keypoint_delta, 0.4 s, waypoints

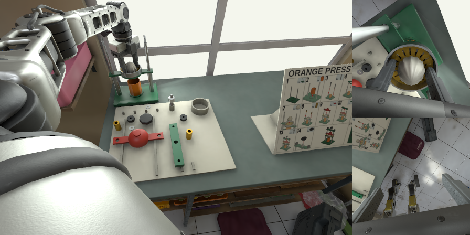R 466 132 130, 0 100 0, 75 0 -66, 110. L -197 381 633, 0 100 0, 58 0 81, 56. Base. Head 41 48. Camera 539, 0 74 67, 100 0 0

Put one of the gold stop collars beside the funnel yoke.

L500456498 B500500500
